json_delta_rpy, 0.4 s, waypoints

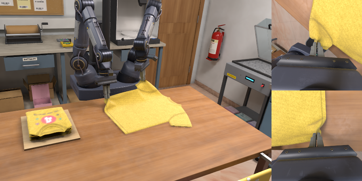R 372 -133 59, 22 1 -98, 8 -100 0, 3. L 292 132 104, -4 18 -98, 58 -80 -17, 3. Base. Camera 1524 -568 672, -80 43 -42, 44 90 7

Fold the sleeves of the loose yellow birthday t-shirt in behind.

{"right": {"position": {"x": 12.1, "y": 0.6, "z": 6.5}, "rotation": {"roll": -0.2, "pitch": 7.2, "yaw": -0.1}, "grip": 0.00}, "left": {"position": {"x": 29.4, "y": 2.4, "z": 19.7}, "rotation": {"roll": -0.3, "pitch": 4.4, "yaw": 0.0}, "grip": 0.00}}
